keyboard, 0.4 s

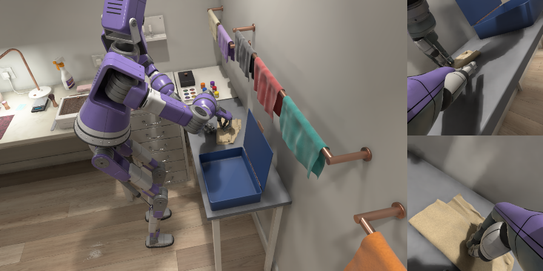R 45 1007 1230, -11 99 -2, 99 11 6, 0, tips 13 41 124, 21 50 125, 4 50 125, -12 51 122. L -110 1061 1254, 12 98 -15, -90 17 40, 28, tips 56 -104 75, 26 -140 101, 4 -153 102, -18 -145 97. Base. Camera 1757, -4 65 76, 100 6 0

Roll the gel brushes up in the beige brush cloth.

R> f2 thumb 1 8 -2 index -1 -6 -2 middle 0 -5 -1 ring 0 -4 0 L> a2 x1
